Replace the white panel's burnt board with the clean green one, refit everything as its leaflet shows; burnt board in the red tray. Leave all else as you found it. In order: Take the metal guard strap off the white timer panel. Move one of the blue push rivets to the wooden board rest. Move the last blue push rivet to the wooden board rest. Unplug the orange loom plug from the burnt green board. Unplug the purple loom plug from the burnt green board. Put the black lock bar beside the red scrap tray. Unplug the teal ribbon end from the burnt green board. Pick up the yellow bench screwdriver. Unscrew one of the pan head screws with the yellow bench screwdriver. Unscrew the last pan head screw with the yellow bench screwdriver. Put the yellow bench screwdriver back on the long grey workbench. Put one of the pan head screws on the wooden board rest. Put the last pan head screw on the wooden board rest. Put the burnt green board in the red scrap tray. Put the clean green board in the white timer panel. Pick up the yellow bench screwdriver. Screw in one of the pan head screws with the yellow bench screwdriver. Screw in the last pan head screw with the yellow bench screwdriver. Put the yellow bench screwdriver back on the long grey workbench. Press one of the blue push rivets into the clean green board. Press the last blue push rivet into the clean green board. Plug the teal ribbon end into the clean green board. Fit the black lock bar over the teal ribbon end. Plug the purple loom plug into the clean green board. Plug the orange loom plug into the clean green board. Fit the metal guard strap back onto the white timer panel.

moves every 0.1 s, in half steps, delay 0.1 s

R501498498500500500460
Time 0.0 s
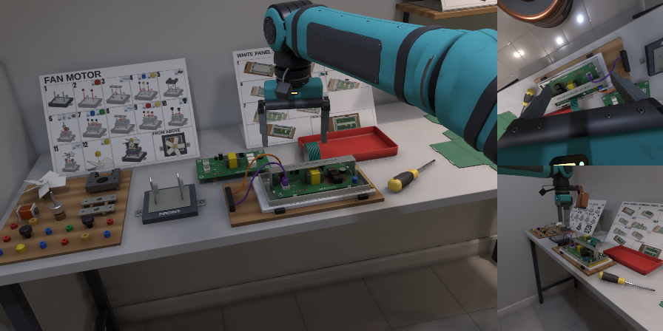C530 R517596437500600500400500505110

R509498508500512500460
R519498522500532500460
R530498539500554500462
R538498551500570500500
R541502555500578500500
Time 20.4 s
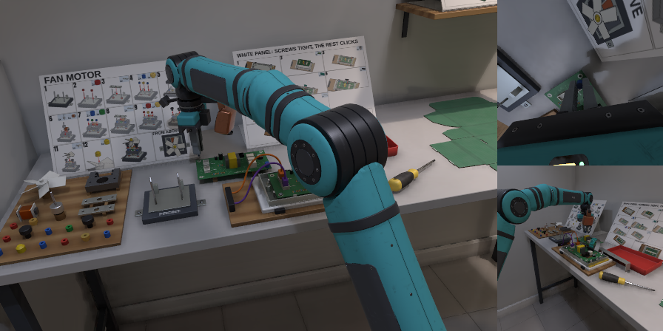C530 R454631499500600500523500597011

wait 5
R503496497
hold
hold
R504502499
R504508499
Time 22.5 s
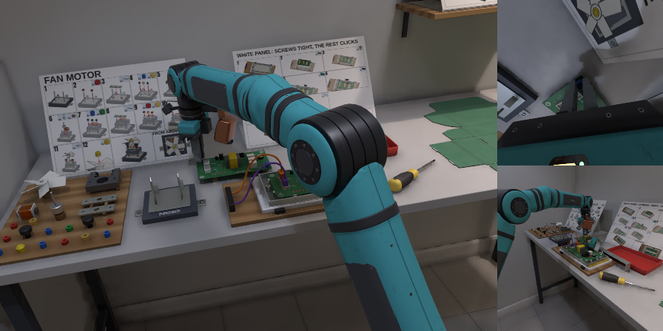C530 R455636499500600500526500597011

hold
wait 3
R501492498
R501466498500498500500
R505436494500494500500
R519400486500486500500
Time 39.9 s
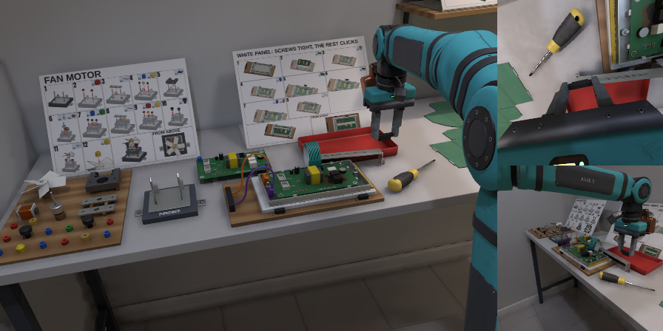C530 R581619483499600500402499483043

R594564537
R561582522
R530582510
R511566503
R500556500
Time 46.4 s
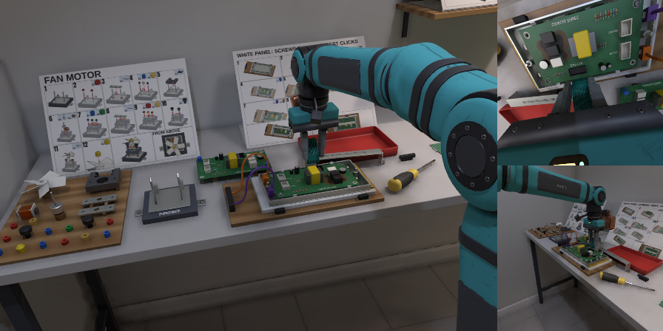C530 R531624472500600500402500483031

R501534502
R501526498
hold
R501504498
hold
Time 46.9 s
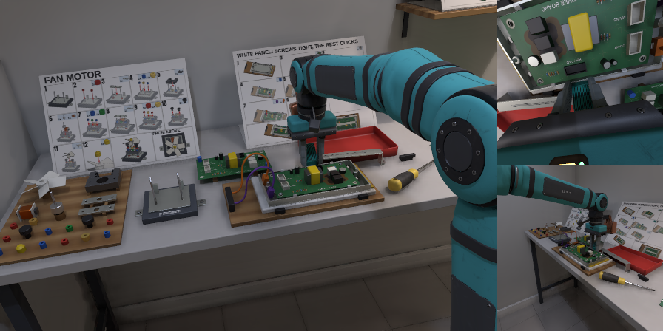C530 R530631474500600500402500483031

hold
R502498499500500500511
hold
hold
R501496498
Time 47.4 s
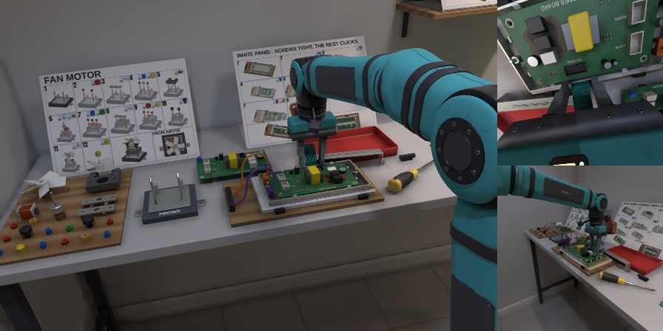C530 R531631474500600500402500483042

hold
hold
R501484498
R501458498
R505430496502504499500
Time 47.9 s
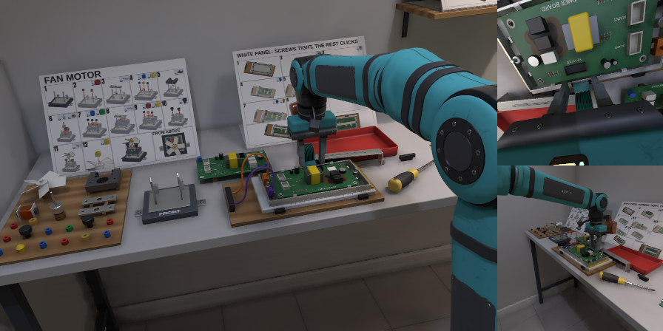C530 R531630474500600500402500483042

R510410497505510496500
R536416489510524491500
R577444477516542485500
R615470466523554481500
R636488458529560479500
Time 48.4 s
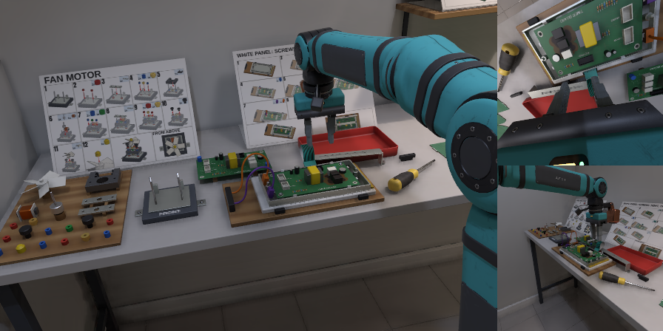C530 R538615472506600506400506499042

R641494456532562480500
R643496456534562482500
R641498456537562483500
R638504457540560486500
R621522464542560488500
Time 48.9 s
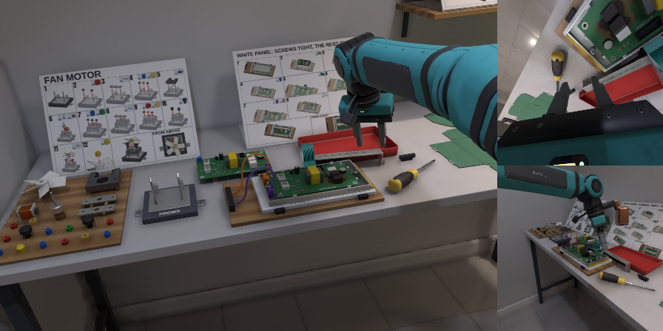C530 R568614463525594522412513546042

R594550472545558489500
R560568484539548491500
R531570491527532494500
R512554497
R503530497506506498500
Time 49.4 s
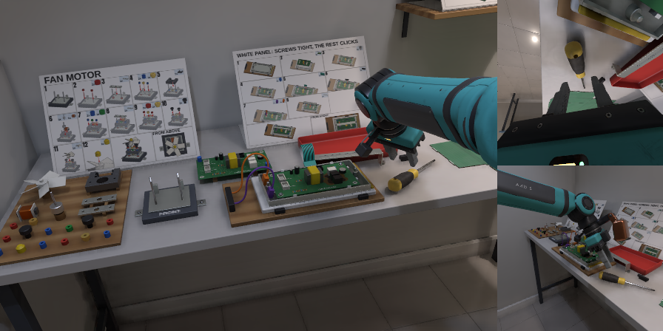C530 R584625459541585535434501575042

hold
hold
hold
hold
R499498498500500500510
hold
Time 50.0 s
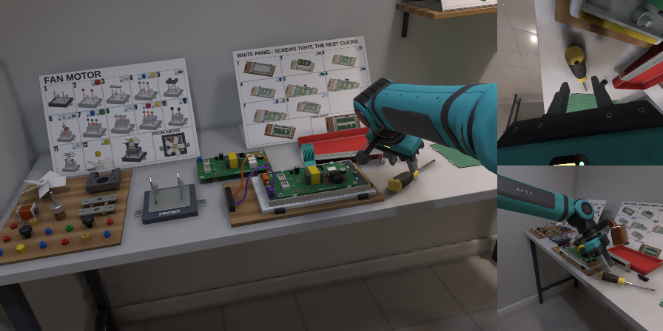C530 R584628459541584535435500576042

hold
hold
R499508498
R499526498
R499544498
R499552496
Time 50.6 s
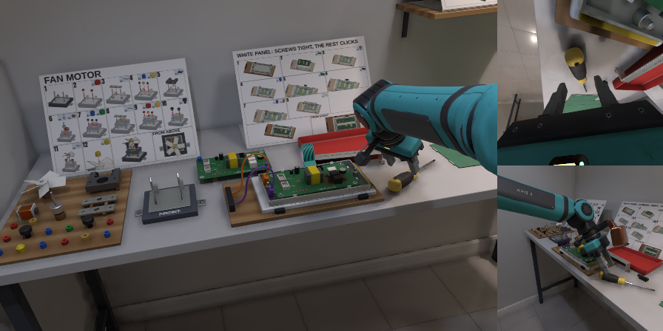C530 R584630459541584535435500576052

R499548496
R499538496
R499526498
hold
hold
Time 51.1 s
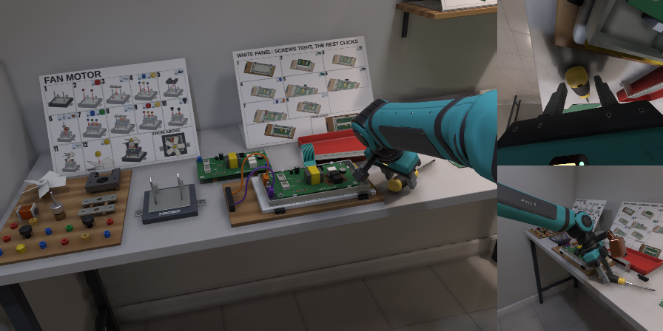C530 R584639459542584535435500576052

hold
hold
R499498498500500500460
R499498498500500500460
R499498498500500500461
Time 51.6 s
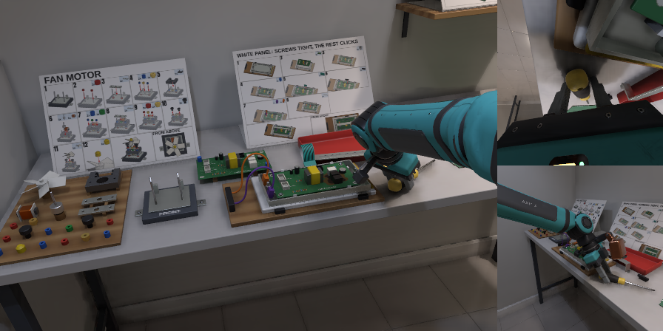C530 R584640459541584535435500576033

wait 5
R501488498500498500500
R503468495498496501500
R505434482490488501500
R502398458480476502500
R488386424470462505500
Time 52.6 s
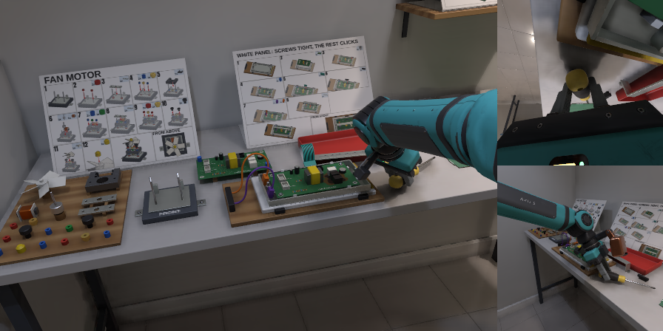C530 R584636458540585534433501575032

R464400392462452507500
R444422373461448509500
R434438369462446511500
R435448371464446513500
R438452376467446514500
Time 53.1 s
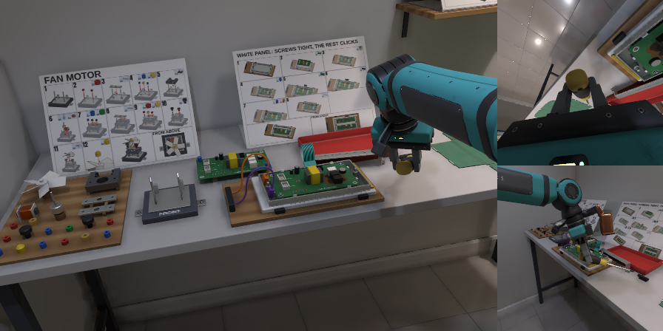C530 R577617437527594523413513547032

R441456384469444515500
R443458392470444517500
R443468400472444519500
R442480411475448520500
R439506428480456516500
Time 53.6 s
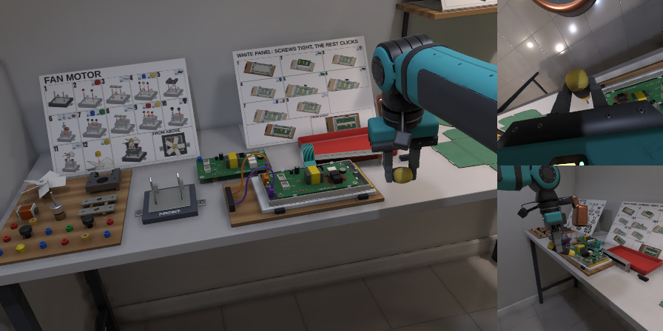C530 R564608413509599509401509505032

R434536453487470512500
R441558476492484509500
R459560495
R478548502499498502500
R490526503
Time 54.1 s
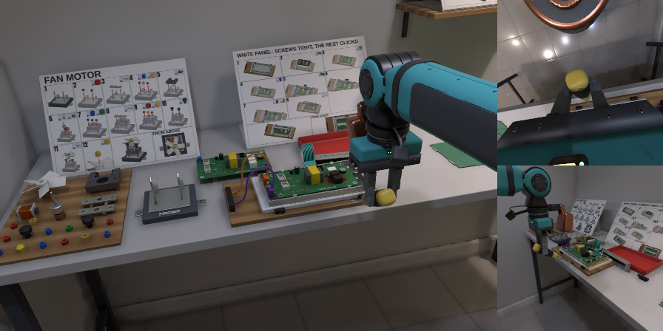C530 R552614404500600500402500483032

hold
hold
hold
hold
R498496509
R496490520
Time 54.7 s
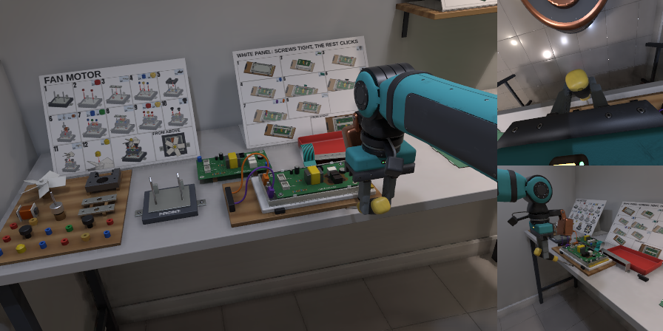C530 R551618404500600500402500482032

R493474533
R492458542
R490448557
R486448567
R487450570
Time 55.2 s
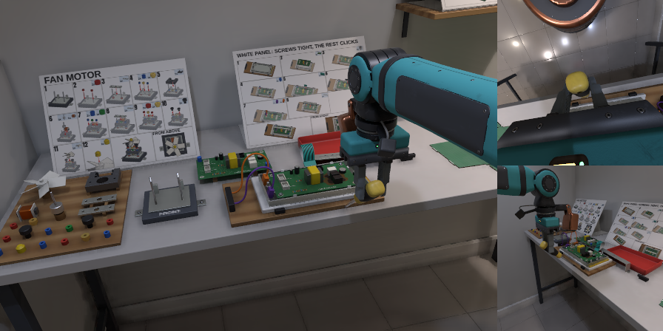C530 R550612411500600498402500483032

R486454571
R485462577
R485468577
R486476581
R487482577
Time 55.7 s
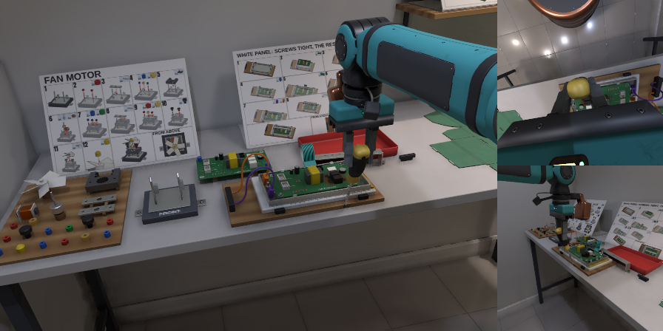C530 R547603426500600497402500482032

R488488560
R492494544
R495496524
R497494511506504500500
R497478497506522500500
